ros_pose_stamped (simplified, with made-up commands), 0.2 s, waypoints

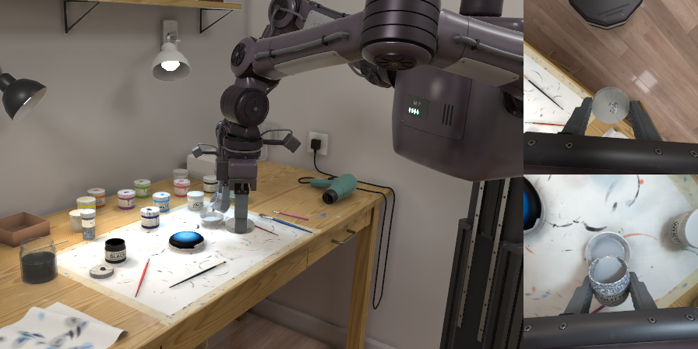R 298 -622 61, 8 -1 -100, -17 -98 0, 46. L 461 -99 224, 0 0 -100, 36 93 0, 51. Camera 812 731 576, -41 -87 -28, -91 41 5
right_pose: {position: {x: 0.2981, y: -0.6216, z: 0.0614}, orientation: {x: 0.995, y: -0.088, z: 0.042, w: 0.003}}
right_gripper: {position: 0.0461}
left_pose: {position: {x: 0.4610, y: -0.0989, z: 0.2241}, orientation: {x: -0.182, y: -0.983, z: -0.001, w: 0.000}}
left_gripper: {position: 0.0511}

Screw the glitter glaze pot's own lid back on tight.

right_pose: {position: {x: 0.2970, y: -0.6201, z: 0.0628}, orientation: {x: 0.990, y: -0.087, z: 0.111, w: 0.012}}
right_gripper: {position: 0.0367}
left_pose: {position: {x: 0.4605, y: -0.0988, z: 0.2243}, orientation: {x: -0.182, y: -0.983, z: -0.001, w: 0.000}}
left_gripper: {position: 0.0417}
